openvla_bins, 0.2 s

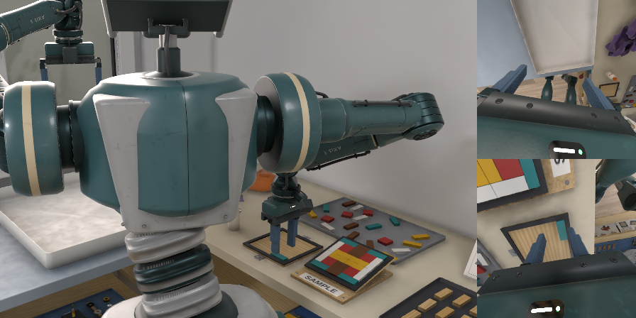R 108 206 1254, -1 95 30, -75 19 -63, 44. L -406 -162 1280, -1 95 30, 95 -8 30, 110. Base. Camera 611, 1 -95 -30

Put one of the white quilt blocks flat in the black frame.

148 117 144 128 132 129 120 128 128 128 128 128 128 255 128 128 128
